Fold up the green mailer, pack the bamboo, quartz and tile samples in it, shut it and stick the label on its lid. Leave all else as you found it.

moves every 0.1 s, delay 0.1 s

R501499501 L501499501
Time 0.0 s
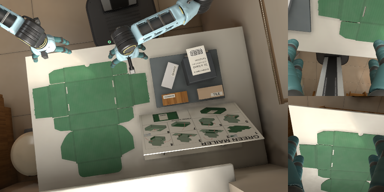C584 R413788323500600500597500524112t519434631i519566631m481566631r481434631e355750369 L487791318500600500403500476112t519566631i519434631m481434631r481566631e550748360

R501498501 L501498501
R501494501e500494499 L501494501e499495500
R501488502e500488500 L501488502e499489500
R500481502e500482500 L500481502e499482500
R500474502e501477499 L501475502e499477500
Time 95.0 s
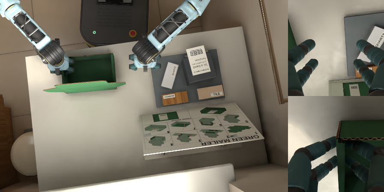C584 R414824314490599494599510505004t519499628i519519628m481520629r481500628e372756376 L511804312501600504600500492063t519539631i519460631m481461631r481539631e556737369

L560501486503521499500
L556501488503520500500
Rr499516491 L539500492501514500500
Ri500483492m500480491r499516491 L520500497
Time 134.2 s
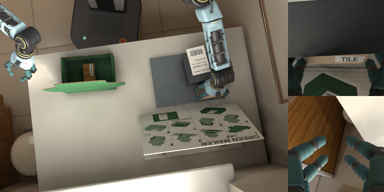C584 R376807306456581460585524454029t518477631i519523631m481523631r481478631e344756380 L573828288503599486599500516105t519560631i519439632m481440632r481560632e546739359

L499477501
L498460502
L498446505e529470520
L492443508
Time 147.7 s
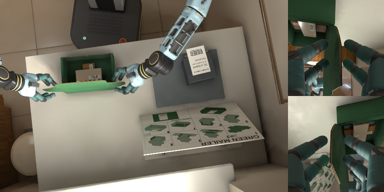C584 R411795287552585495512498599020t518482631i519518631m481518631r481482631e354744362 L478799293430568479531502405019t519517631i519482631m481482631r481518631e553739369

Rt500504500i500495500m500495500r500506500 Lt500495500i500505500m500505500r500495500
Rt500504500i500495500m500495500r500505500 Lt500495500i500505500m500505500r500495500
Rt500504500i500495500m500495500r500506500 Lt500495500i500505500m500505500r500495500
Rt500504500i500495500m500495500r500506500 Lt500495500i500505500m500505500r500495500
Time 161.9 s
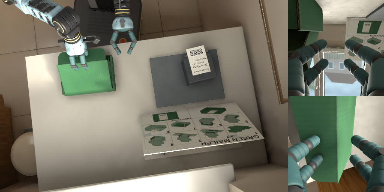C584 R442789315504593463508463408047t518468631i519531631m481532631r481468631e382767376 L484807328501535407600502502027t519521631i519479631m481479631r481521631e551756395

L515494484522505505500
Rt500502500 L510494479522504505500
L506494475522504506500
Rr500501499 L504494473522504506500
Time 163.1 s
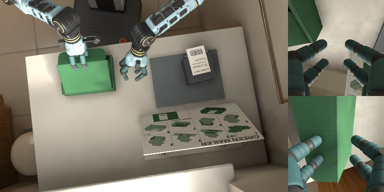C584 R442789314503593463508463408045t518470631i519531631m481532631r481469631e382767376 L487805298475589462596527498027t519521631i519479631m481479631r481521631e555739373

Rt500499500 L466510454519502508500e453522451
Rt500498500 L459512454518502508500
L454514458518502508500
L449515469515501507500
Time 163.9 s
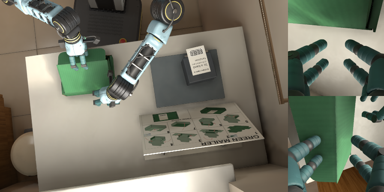C584 R442789314504593463508463408046t518469631i519531631m481532631r481468631e382767376 L453816279460592494591540506027t519521631i519479631m481479631r481521631e516749347

L455515508504500501500
R499504502r500501500 L471512511
R500510504 L484510514
R500516505r500502500 L494507513
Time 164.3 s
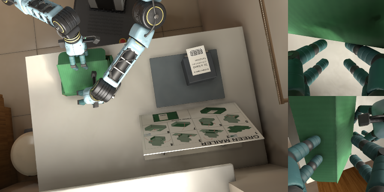C584 R442791315504593463508463408047t518468631i519531631m481532631r481468631e382768377 L443819282460591496591540507027t519521631i519479631m481479631r481521631e506750346

R500520505499501500500 L498504510
R499521505498501500500 Lt500500501i500500501
R499522503497500500500e492504507
R499518502497500500500
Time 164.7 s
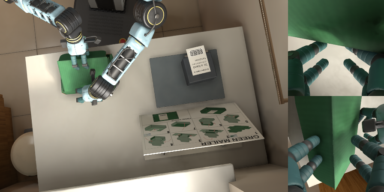C584 R442797316503592462508462408048t518467631i519531631m481532631r481468631e381769380 L443820283460592496591540507027t518521631i519478631m481479631r481521631e507751346

Rt500501500 Li500501500
R499505500r500503499
Rt501502500
Rr500504500
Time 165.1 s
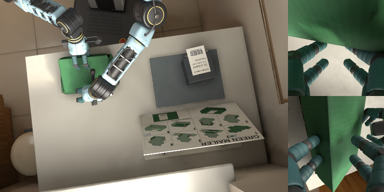C584 R442799317503592461507461408047t519468631i519531631m481532631r481468631e380770380 L443820283460591497591540507026t518521631i519478631m481479631r481521631e507751346

hold
R500503498t500502500
R500505496
R500507495
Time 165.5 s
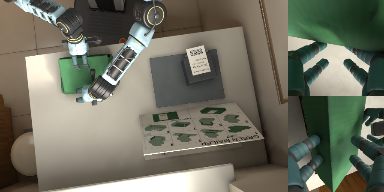C584 R442800316503592461508461408047t519468631i519531631m481532631r481469631e380770380 L443820283460591496591540507026t518521631i519478631m481479631r481521631e507751346

R500508495t500502501
R500509497498500499500
R499510500 Lt501501500i500502500
R499509501
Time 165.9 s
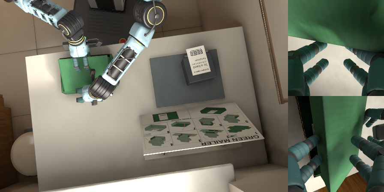C584 R442803315504592460507460409047t519468632i519531631m481532631r481469631e380770381 L443820283460591497591540507026t519521631i519479631m481479631r481521631e507751346

Rt499503499
Rr500503500
hold
hold
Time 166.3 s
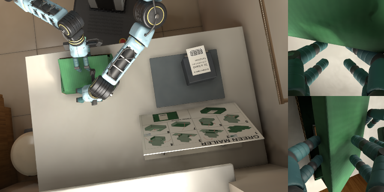C584 R442804316504592460507460409045t518470631i519531631m481532631r481470631e379770381 L442820283460591496591540507026t519521631i519479631m481479631r481521631e507751346

R499501500
R498504503t500501500r500502500 Li500501499
R498508506 Lt500501501
R498511508r500501500 Li500500499
R498511510
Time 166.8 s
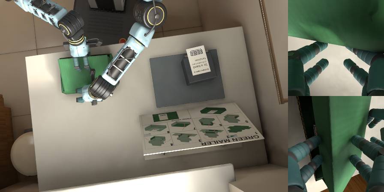C584 R442805317504591460507459409046t518470631i519532631m481532631r481470631e379771383 L442820283460591497591540507026t519522631i519480631m481479631r481521631e507751347

R498510512t501500500
R498508514i500498500m500498500r500501500
R498509513502500501500m500496500 L500501503t500499500
R499510512503500501500i500495500m500494500 Lt500499499i500500501
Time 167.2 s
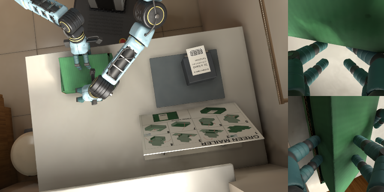C584 R441809321504591459507459409050t519469631i519535631m481535631r481469631e377772386 L442820284460592497591540507027t519522632i519479630m481479631r481521631e507751347

R499513510505500501500m500493499r500501500
R499514508505500500500i500494499m500493499r500499500
R499515506507500500500
R499514505507500500500t499499500i500495499m500495499
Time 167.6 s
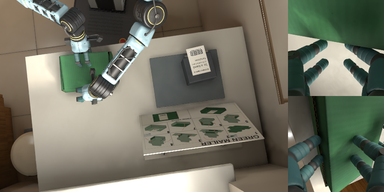C584 R441813323503593465507464407046t519469631i519532631m481532631r481469631e378773387 L442820284460591496591540507026t519521631i519479631m481479631r481521631e507752347

R500512503
R500509502503500500500m500496500
Rm500496500
hold
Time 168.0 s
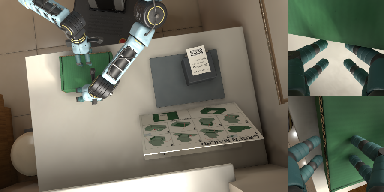C584 R441817324503595469507469405045t518469631i519530631m481531631r481469631e379773387 L442820284460592496591540507026t519521631i519479631m481479631r481521631e507752347

Ri500498500
Ri500499501m500497500
hold
R499499501t500494500i500506501m500503500r500494500 L500498500t500503500i500497500m500497500r500503500
R499490501t500486500i500517500m500515500r500485500 L501491494
R496479501500499501500i500520500m500517500 L503483488500498500500
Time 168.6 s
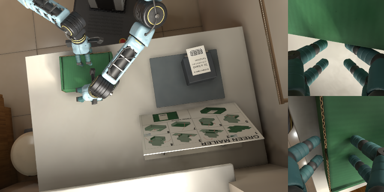C584 R441816324503595469507469405051t518465631i519532632m481531631r481466631e378773387 L442820284460592496591540507029t519523631i519478631m481478631r481523631e507751347

R480473500499494503500i500512500m500512500 L513477491499493501500
R460474499497488505500i500504500e463493497 L524474499498487502500
R444476499496483506500 L535473508496483503500
R437477499495481507500i500499499 L540473513496480503500e559498521
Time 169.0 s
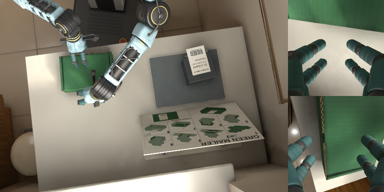C584 R430807324503594467519467408076t518455631i519547632m481545631r481454631e368771386 L449812281459591489589542517032t519524631i519476631m481476631r481524631e517750348

R435477499495481508500 L543476518496479503500
R434478499495481508500 L544480522496478503500
R434478498496481508500 L546486527496478504500
R434478499496481508500 L548491531496478504500
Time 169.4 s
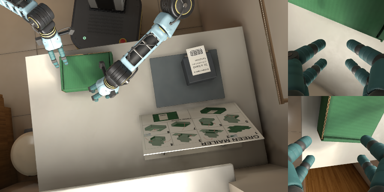C584 R411800323503593462540464415075t518455631i519546631m481546631r481454631e348764390 L462805286461589476582546535032t519524631i519476631m481476631r481524631e537749358

R434478498496481508500 L549496535496478504500
R438479499496481507500 L550498537496478503500
R457484499497487505500 L550500538496478503500
R478491500498493503500 L549500538496478503500
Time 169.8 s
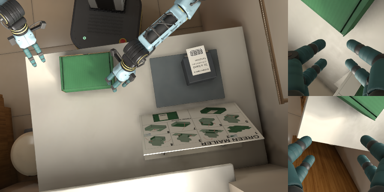C584 R389793322504591459561465429075t518455631i519546631m481546631r481454631e331752398 L479803297465585461568552552032t519524631i519476631m481476631r481524631e554742374

L549500538496479503500
L550500538496479504500
R500500501 L549500538496479503500
L548500538496478503500
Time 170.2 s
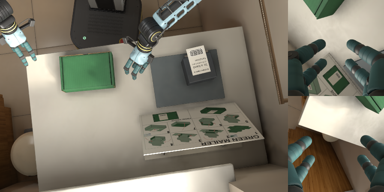C584 R386792322504591458564465431075t518455631i519546631m481546631r481454631e329751398 L497803309474582449550557565032t519524631i519476631m481476631r481524631e565726386

L547499538496478503500
R499500501 L547499538496479504500
L547499537496479504500
L547499537496478504500
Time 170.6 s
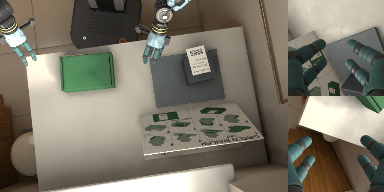C584 R386792322504591458564465431075t518455631i519546631m481546631r481454631e329751398 L516803323487578438528563573032t519524631i519476631m481476631r481524631e567706389

L548499537495477503500
L549499536495477503500
L549499536495478503500
L549500536495478503500
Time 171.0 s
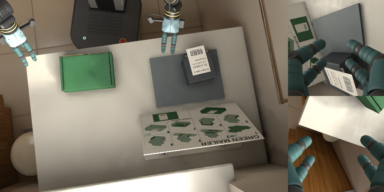C584 R386792322504591458564465431075t518455631i519546631m481546631r481454631e329751398 L531803334499574433508567574032t519524631i519476631m481476631r481524631e566696391

L547501534495477503500
L544505528496478503500
L535518511497484502500
L524530494
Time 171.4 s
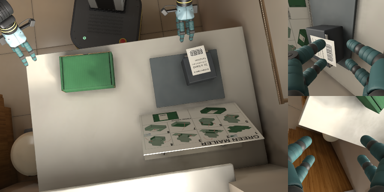C584 R386792322504591458564465431075t518455631i519546631m481546631r481454631e329751398 L547803345513571431487570570032t519524631i519476631m481476631r481524631e566694393

L513527489
hold
hold
hold
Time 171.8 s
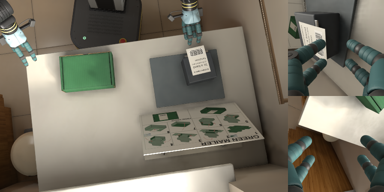C584 R386792322504591458564465431075t518455631i519546631m481546631r481454631e329751398 L552811342516571431484571569032t519524631i519476631m481476631r481524631e567701393

hold
hold
hold
L500500500
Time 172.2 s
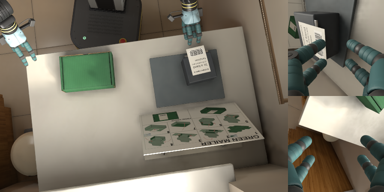C584 R386792322504591458564465431075t518455631i519546631m481546631r481454631e329751398 L552811342516571431484571569032t519524631i519476631m481476631r481524631e567701392

hold
hold
hold
L504501486
L508502472
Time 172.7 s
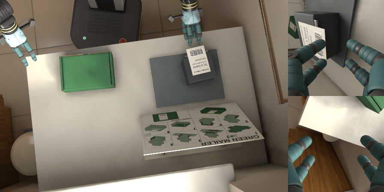C584 R386792322504591458564465431075t518455631i519546631m481546631r481454631e329751398 L553812341516571431484571569032t519524631i519476631m481476631r481524631e568701392

L510502465
L508500469
L505499481
hold
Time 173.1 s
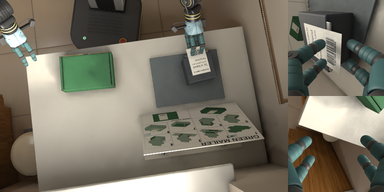C584 R386792322504591458564465431075t518455631i519546631m481546631r481454631e329751398 L556812330516571431484571569032t519524631i519476631m481476631r481524631e568704392

L500499499
hold
hold
Lt500495500i500506500m500506500r500494500
hold
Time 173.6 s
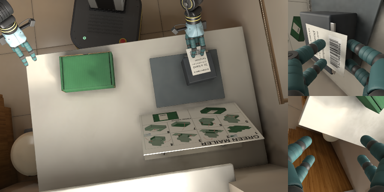C584 R386792322504591458564465431075t518455631i519546631m481546631r481454631e329751398 L556812329516571431484571569029t519523631i519477631m481477631r481523631e568704392

Lt500495500i500506500m500506500r500494500
Lt500495500i500506500m500506500r500494500
Lt500495500i500506500m500506500r500494500
Lt500495500i500506500m500506500r500494500
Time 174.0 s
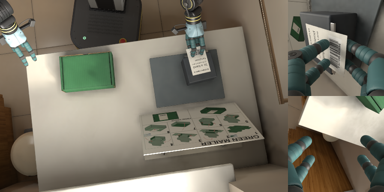C584 R386792322504591458564465431075t518455631i519546631m481546631r481454631e329751398 L556812329516571431484571569015t519516631i519485631m481485631r481516631e568704392

Lt500495500i500506500m500506500r500494500
Lt500495500i500506500m500506500r500494500
Lt500495500i500501499m500501499r500494499
Lt500495500m500500499r500493499
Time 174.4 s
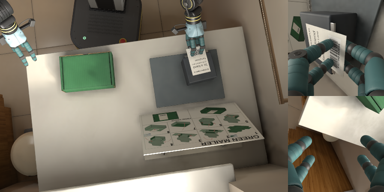C584 R386792322504591458564465431075t518455631i519546631m481546631r481454631e329751398 L556812330516571431484571569006t519510631i519489632m481489632r481510632e568704392

Lt500495500
Lt500499499i500505498m500505498r500497498
Lt500496497i500511496m500511496r500492496
Lt500493495i500516493m500516493r500487493
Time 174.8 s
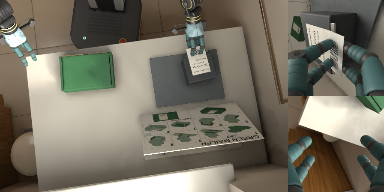C584 R386792322504591458564465431075t518455631i519546631m481546631r481454631e329751398 L556812329516570431484571569001t519507630i519490631m481490631r481506630e568704392

Lt500492496i500516493m500516493r500486493
hold
hold
hold
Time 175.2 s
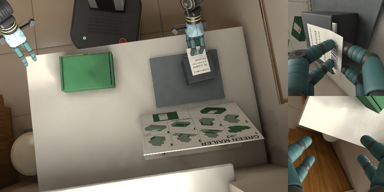C584 R386792322504591458564465431075t518455631i519546631m481546631r481454631e329751398 L556812329517570431484571568000t519505629i519491630m481491630r481505630e568704392

Lt500494498
hold
Li500516493m500516493
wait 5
L499500502
L499495502
L499488502
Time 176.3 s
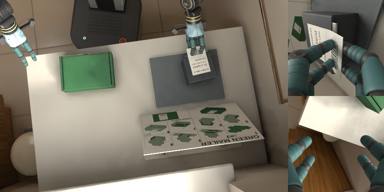C584 R386792322504591458564465431075t518455631i519546631m481546631r481454631e329751398 L556811329516570431484571568000t519505630i519491630m481491630r481505630e568703392

L499482502
L499477503
L499472503i500512494m500513494
L499468502
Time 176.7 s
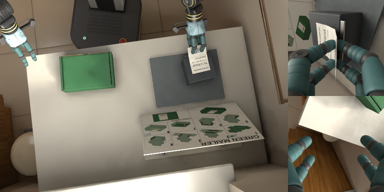C584 R386792322504591458564465431075t518455631i519546631m481546631r481454631e329751398 L556803330516571431484571569000t519505630i519493630m481493630r481504630e567696393

L499465502
L499464502
L496465500
L492468495
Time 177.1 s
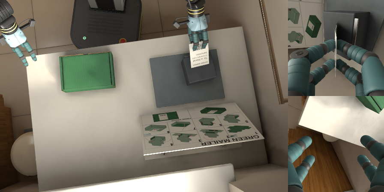C584 R386792322504591458564465431075t518455631i519546631m481546631r481454631e329751398 L555792330516571431484571569000t519505630i519493630m481493630r481504630e563684395

L479477481499501500500
L466485467499502500500
L456492458
L452493457499502500500e507528476
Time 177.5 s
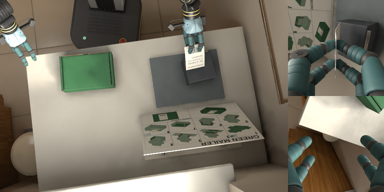C584 R386792322504591458564465431075t518455631i519546631m481546631r481454631e329751398 L546786320516570431485571569000t519505630i519493630m481493630r481504630e563684392

L449495462499503500500
L445495469
L440497477498503500500
L438498483
